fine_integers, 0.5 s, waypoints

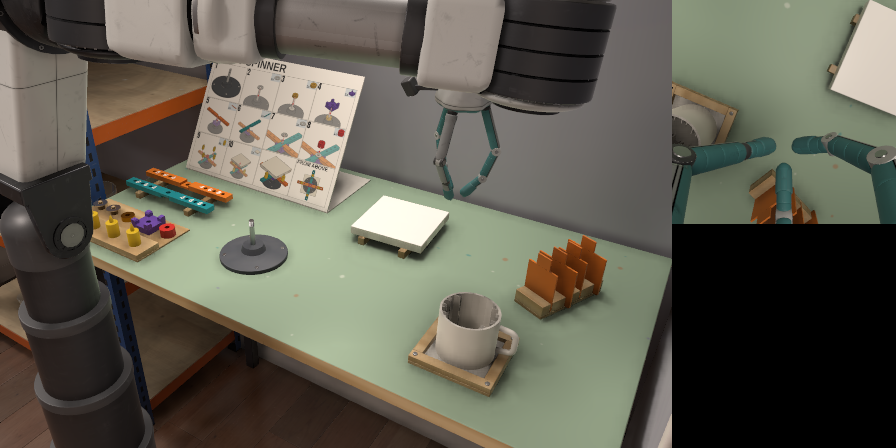R 495 -364 201, 3 0 -100, 100 -3 3, 17, tips 0 -15 200, 13 7 199, -13 7 199. Base. Camera -327 -722 651, 70 51 -51, 59 -81 0
49481,-36351,20084,22461,21694,383,1736,0,-1513,19979,1307,748,19930,-1307,746,19931,0,0,0

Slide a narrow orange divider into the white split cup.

52813,-51448,16480,26009,17051,372,1728,0,-1506,20000,1330,725,19946,-1329,722,19946,-1,-15,0
